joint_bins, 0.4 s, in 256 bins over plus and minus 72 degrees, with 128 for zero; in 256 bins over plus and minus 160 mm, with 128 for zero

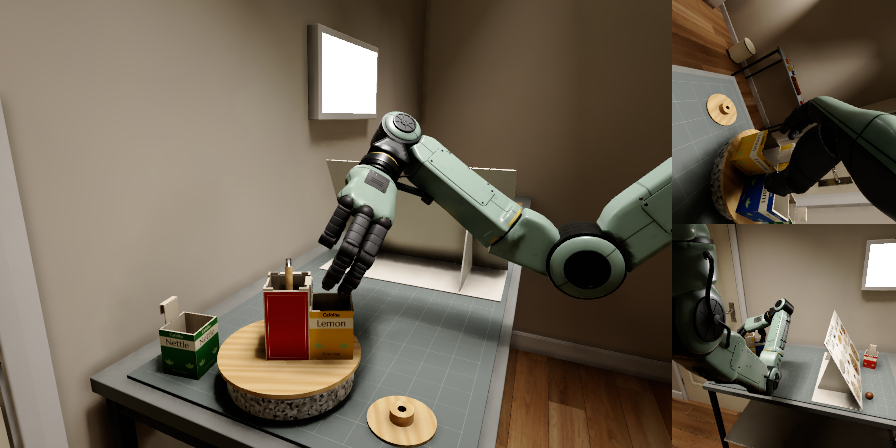R joints -25 35 91 60 -106 -91, 527 420 157, 18 49 -86, -73 65 21, 76, tips 19 9 149, 31 104 150, 8 103 150, -14 48 80. Torso joints 581. Base. Camera 123 780 375, 73 -64 -26, -66 -75 0

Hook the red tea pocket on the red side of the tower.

138 141 122 129 125 130 168 128 128 128 128 128 128 128 128 128 128 128 128 128 128 128 128
